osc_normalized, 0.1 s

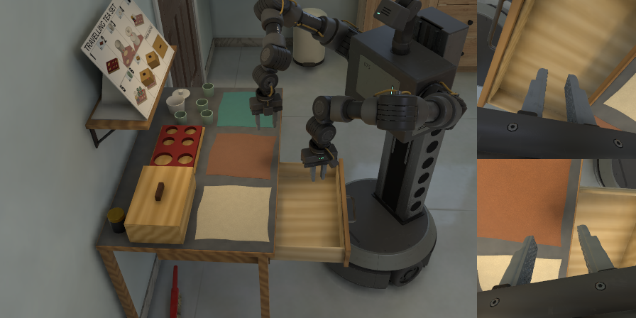R 521 -129 932, 0 0 -100, -96 28 0, 50. L 480 151 882, 0 0 -100, 96 -28 0, 23. Base. Camera 1201 1114 2083, -30 -67 -68, -89 46 -6

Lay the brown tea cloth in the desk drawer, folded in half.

[0.000, 0.000, 0.000, 0.000, 0.000, 0.000, 0.09, 0.002, -0.002, -0.001, 0.000, 0.000, 0.000, 0.59, 0.000, 0.000, -0.053]
